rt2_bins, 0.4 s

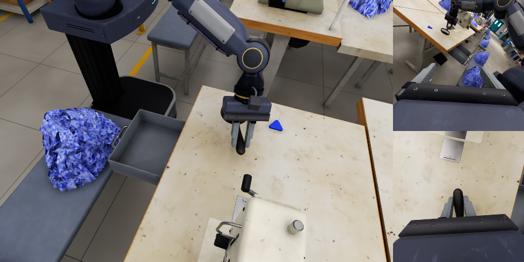R 667 -496 833, 13 -40 -91, -95 -31 0, 24. L 346 71 974, 25 -91 -32, -82 -38 42, 110. Camera 635 -874 1342, -14 59 -80, 95 30 5

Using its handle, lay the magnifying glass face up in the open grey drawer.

0 126 127 129 128 128 128 255 128 128 128 128 128 128 0
